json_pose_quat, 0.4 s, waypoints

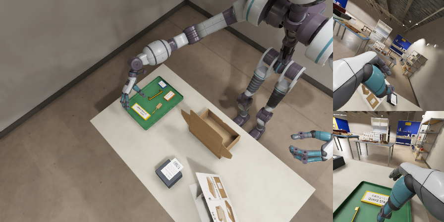R 794 -500 881, 10 45 -89, 99 -1 10, 119, tips 21 -14 152, 30 130 154, 6 130 154. L 563 375 1340, 45 -81 -38, -89 -46 -6, 32, tips 21 -32 153, 30 -84 155, 6 -85 154. Base. Camera 1093 352 2291, -25 -41 -88, -74 67 -10
{"right": {"position": [0.794, -0.500, 0.881], "rotation": [0.127, -0.683, -0.691, -0.200], "gripper": 0.119, "thumb": [0.021, -0.014, 0.152], "index": [0.030, 0.130, 0.154], "middle": [0.006, 0.130, 0.154]}, "left": {"position": [0.563, 0.375, 1.340], "rotation": [0.268, 0.702, -0.444, 0.487], "gripper": 0.032, "thumb": [0.021, -0.032, 0.153], "index": [0.030, -0.084, 0.155], "middle": [0.006, -0.085, 0.154]}, "base": [0.000, 0.000, 0.000]}

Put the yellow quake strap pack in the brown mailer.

{"right": {"position": [0.792, -0.483, 0.888], "rotation": [0.219, -0.686, -0.652, -0.237], "middle": [0.006, 0.130, 0.155]}, "left": {"position": [0.563, 0.375, 1.341], "thumb": [0.021, -0.031, 0.153]}}
